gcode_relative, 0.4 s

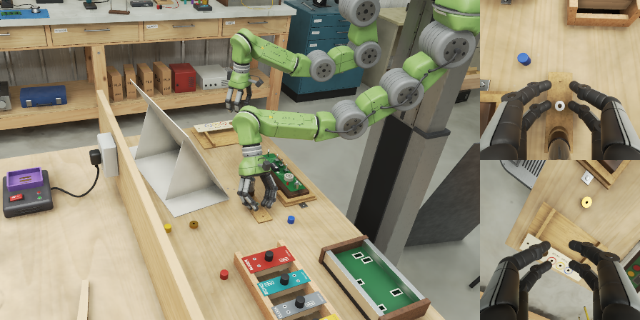R 474 -286 125, 0 1 -100, 80 60 1, 27, tips 18 -22 146, 18 22 147, -18 22 147, -18 -22 147. L 590 156 30, 0 50 -86, 100 1 0, 26, tips 18 21 146, 18 -21 147, -18 -22 146, -18 22 147. Base. Camera 1113 1022 837, -38 -75 -54, -91 41 8

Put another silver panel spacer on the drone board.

T1 G91 G1 X0.0 Y0.0 Z0.0 A0.0 B0.0 C0.0 S27.5
T2 G91 G1 X0.0 Y0.0 Z0.0 A0.0 B0.0 C0.0 S15.8
T2 M100 (thumb) 0.0 -4.0 -0.8
T2 M100 (index) 0.0 6.0 -1.0
T2 M100 (middle) 0.0 5.7 -0.4
T2 M100 (ring) 0.0 -6.8 -0.1
